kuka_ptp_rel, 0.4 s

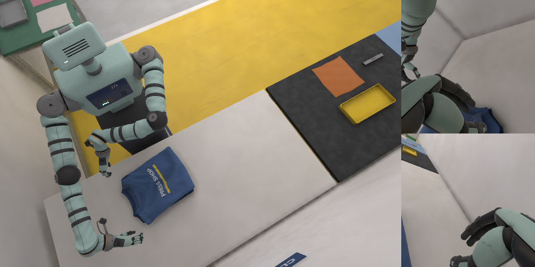R joints 68 30 -20 25 114 -80 -28, 668 -209 1007, -4 38 -92, 73 64 23, 26, tips 12 20 105, 18 59 105, 4 59 105. L joints 93 1 -87 97 70 -92 124, 319 -210 991, 2 -5 -100, -88 48 -4, 26, tips 13 -20 105, 17 -58 105, 3 -59 105. Torso joints 322. Base. Camera 766 97 2051, -32 17 -93, 52 85 -3

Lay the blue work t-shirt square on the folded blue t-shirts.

R: PTP_REL {A1 0.74, A2 -0.38, A3 -0.04, A4 -1.89, A5 0.40, A6 -0.03, A7 -1.18}
L: PTP_REL {A1 -3.06, A2 -0.24, A3 0.92, A4 -1.15, A5 -1.11, A6 -0.11, A7 -2.16}
L: GRIP(26.3)
SET_torso({t1 34.0})
